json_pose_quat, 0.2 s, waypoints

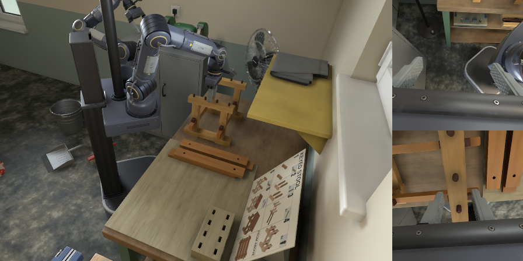R 377 -292 260, 0 0 -100, -67 -74 0, 44. L 190 382 376, 43 -44 -79, -71 -70 0, 110. Base. Camera -101 -1291 928, 30 72 -62, 94 -34 5
{"right": {"position": [0.377, -0.292, 0.260], "rotation": [0.000, -0.934, 0.358, 0.001], "gripper": 0.044}, "left": {"position": [0.190, 0.382, 0.376], "rotation": [0.125, 0.873, -0.364, 0.299], "gripper": 0.110}, "base": [0.000, 0.000, 0.000]}

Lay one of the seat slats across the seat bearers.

{"right": {"position": [0.361, -0.332, 0.272], "rotation": [-0.001, -0.933, 0.359, 0.001], "gripper": 0.063}}
